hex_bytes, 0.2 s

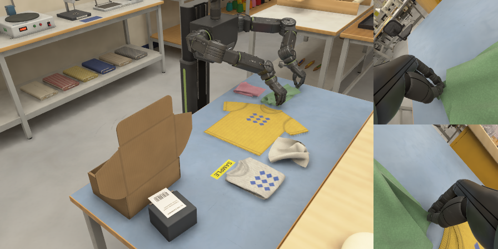R 452 861 1504, -1 100 0, 79 0 -61, 0, tips 12 32 105, 16 42 105, 4 41 105, -10 39 102, -23 40 92. L 598 860 1683, 0 100 0, -80 0 60, 0, tips 13 -37 102, 19 -43 105, 3 -36 104, -11 -38 102, -23 -40 92. Base. Camera 882, -2 55 84, 100 4 0

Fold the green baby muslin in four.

8117E07657D87F27DFFFF8008008008008008008008008008008008008008008007FD81676381C80380AFFF800800800800800800800800800800800800800800800800800800
